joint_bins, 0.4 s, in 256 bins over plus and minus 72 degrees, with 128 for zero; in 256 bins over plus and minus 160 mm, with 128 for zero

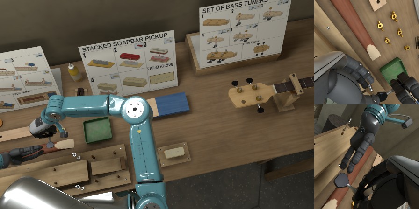R joints 101 8 -99 87 106 -46 -16, 421 117 202, 0 0 -100, 0 100 0, 24, tips 14 25 124, 24 64 126, 6 65 125. L joints 14 65 -16 132 93 -63 144, 366 160 198, 21 -97 -12, 2 -12 99, 24, tips 15 -27 124, 24 -66 125, 6 -66 126. Torso joints 358. Base. Camera 47 -258 1273, 36 -7 -93, -20 -98 0

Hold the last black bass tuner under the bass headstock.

128 128 128 128 128 128 128 25 127 125 129 129 130 129 128 129 128 138 116 116 131 111 125 142 47 128 125 128 128 130 128 128 130 128 128 128 128 128
